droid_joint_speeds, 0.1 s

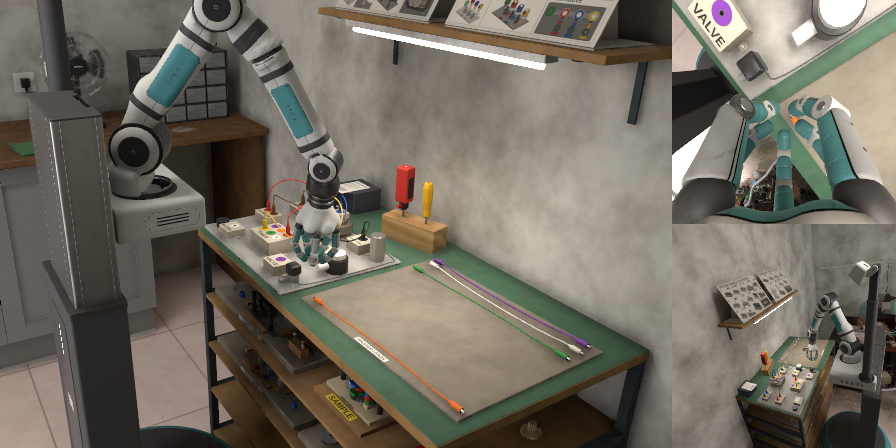R joints 31 26 126 16 35 42, 413 -169 112, 0 18 -98, 5 -98 -18, 27, tips 0 -22 147, 21 -7 147, 13 18 147, -13 17 147, -21 -7 147. Torso joints 750. Base. Camera -353 -1459 817, 50 78 -38, 85 -53 2

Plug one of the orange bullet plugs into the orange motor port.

[0.34, 0.39, -0.24, -0.02, -0.11, -0.34, 0.83, 0.000, 0.000, 0.000, 0.000, 0.000, 0.000, 0.000, 0.000, 0.000, 0.000, 0.000, 0.000, 0.000, 0.000, 0.000, 0.000, 0.000, 0.000, 0.00]
